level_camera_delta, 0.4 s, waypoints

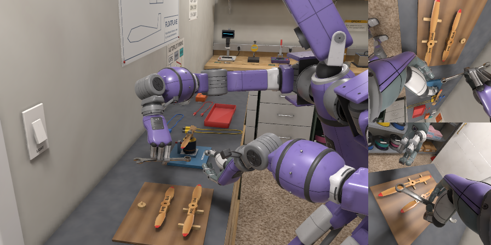R -64 453 886, -7 99 8, 31 10 -94, 2, tips 18 34 107, 19 57 108, 7 45 65, -10 42 58. L 71 429 854, -51 0 86, 1 -100 0, 23, tips 15 -28 125, 23 -65 125, 6 -66 125, -10 -40 66. Base. Camera 583, 0 35 94, 100 -1 0

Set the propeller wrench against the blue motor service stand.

R532491562504479498498t500502498i500496499m500500500r500500500 L474499578500501499499t500500500i500501500m500500500r500500499 B500500500
